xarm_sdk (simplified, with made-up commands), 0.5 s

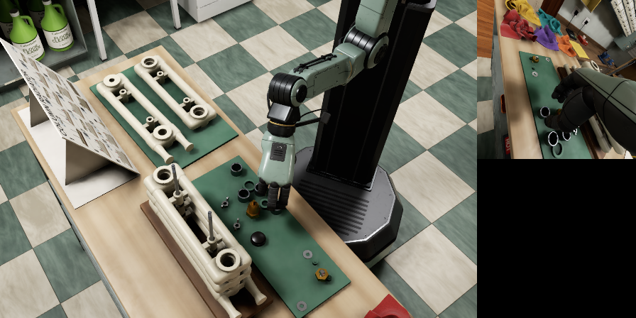R 546 -95 87, 1 -4 -100, 98 21 0, 44, tips 19 25 149, 31 87 150, 8 88 150, -14 48 80. Base. Camera 1227 77 1126, -56 -23 -79, -38 93 0
arm.set_servo_cartesian([546.3, -95.4, 87.0, -179.9, 2.4, 101.9])
arm.set_gripper_position(323)
arm.move_thumb(19.3, 24.6, 148.6)
arm.move_index(30.5, 87.4, 150.4)
arm.move_middle(8.0, 87.6, 149.5)
arm.move_ring(-13.6, 48.3, 80.0)
base.move(0.0, 0.0, 0.0)

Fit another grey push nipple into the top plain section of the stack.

arm.set_servo_cartesian([544.6, -94.3, 72.2, -179.9, 1.9, 102.0])
arm.set_gripper_position(324)
arm.move_thumb(19.4, 24.5, 148.6)
arm.move_index(30.4, 87.2, 150.0)
arm.move_middle(8.7, 88.1, 149.6)
arm.move_ring(-13.1, 48.3, 80.0)
